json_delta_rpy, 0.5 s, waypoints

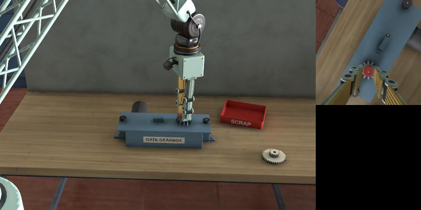R 551 -568 120, 0 0 -100, 93 37 0, 33. Base. Camera -731 -521 884, 87 3 -50, 4 -100 1

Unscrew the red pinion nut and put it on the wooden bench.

{"arm": {"position": {"x": -0.2, "y": 0.0, "z": 0.3}, "rotation": {"roll": 0.1, "pitch": -0.2, "yaw": -48.0}}, "base": {"forward": 0.1, "left": 0.1, "turn_left": 0.0}}
